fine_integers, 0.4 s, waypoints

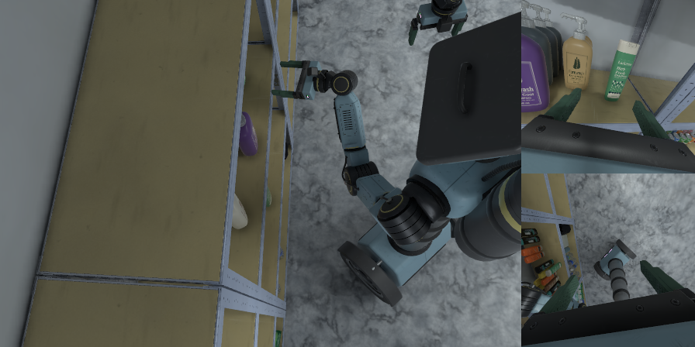R 331 -221 763, 0 0 -100, -56 -83 0, 110. L 597 139 655, 82 53 -21, 54 -84 1, 93. Camera -29 548 1889, 33 -12 -94, -65 -75 -13
33087,-22143,76278,-29997,9208,70,11000,59742,13870,65489,-21083,-6317,-17118,9265

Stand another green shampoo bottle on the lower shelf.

33073,-22120,76311,-29993,9208,74,11000,61403,11634,65620,-21384,-5850,-17363,9265
